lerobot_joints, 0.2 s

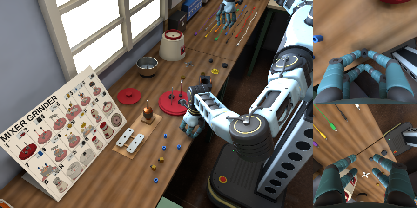R joints 69 74 -57 110 -91 103 68, 430 -354 201, 0 0 -100, -83 56 0, 36, tips 19 -26 131, 19 26 131, -19 26 131, -19 -26 131. L joints 57 85 -85 131 -111 71 -71, 325 308 22, 0 0 -100, -50 -86 0, 12, tips 19 13 130, 19 -15 131, -19 -6 130, -19 5 130. Torso joints 666. Base. Camera 148 926 815, 35 -62 -70, -87 -49 0
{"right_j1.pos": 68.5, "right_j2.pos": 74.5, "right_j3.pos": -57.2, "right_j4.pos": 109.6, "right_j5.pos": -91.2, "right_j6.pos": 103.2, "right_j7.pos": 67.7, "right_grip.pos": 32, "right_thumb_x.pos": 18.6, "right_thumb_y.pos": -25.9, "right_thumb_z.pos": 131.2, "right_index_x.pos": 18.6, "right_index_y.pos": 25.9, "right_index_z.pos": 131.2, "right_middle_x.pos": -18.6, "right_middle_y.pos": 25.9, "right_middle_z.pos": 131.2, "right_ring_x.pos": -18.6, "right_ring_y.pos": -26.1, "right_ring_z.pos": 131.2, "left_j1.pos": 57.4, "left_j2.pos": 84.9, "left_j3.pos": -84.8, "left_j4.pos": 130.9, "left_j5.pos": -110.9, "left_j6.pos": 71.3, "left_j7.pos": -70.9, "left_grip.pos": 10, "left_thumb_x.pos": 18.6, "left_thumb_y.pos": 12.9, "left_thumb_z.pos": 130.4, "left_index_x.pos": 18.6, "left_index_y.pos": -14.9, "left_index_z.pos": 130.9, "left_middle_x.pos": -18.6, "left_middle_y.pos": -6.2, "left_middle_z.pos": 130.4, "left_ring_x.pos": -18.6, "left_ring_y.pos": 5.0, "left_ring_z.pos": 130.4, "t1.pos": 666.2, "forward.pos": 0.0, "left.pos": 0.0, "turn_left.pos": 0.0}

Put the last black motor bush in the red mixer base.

{"right_j1.pos": 68.5, "right_j2.pos": 74.5, "right_j3.pos": -57.2, "right_j4.pos": 109.6, "right_j5.pos": -91.3, "right_j6.pos": 103.2, "right_j7.pos": 67.7, "right_grip.pos": 32, "right_thumb_x.pos": 18.6, "right_thumb_y.pos": -26.1, "right_thumb_z.pos": 131.2, "right_index_x.pos": 18.6, "right_index_y.pos": 26.0, "right_index_z.pos": 131.4, "right_middle_x.pos": -18.6, "right_middle_y.pos": 26.0, "right_middle_z.pos": 131.4, "right_ring_x.pos": -18.6, "right_ring_y.pos": -26.2, "right_ring_z.pos": 131.4, "left_j1.pos": 61.0, "left_j2.pos": 83.1, "left_j3.pos": -81.2, "left_j4.pos": 131.2, "left_j5.pos": -106.3, "left_j6.pos": 77.6, "left_j7.pos": -74.0, "left_grip.pos": 0, "left_thumb_x.pos": 18.6, "left_thumb_y.pos": 5.0, "left_thumb_z.pos": 127.8, "left_index_x.pos": 18.6, "left_index_y.pos": -1.6, "left_index_z.pos": 125.8, "left_middle_x.pos": -18.6, "left_middle_y.pos": 4.7, "left_middle_z.pos": 124.9, "left_ring_x.pos": -18.6, "left_ring_y.pos": -6.7, "left_ring_z.pos": 124.2, "t1.pos": 666.2, "forward.pos": 0.2, "left.pos": 0.2, "turn_left.pos": 0.0}
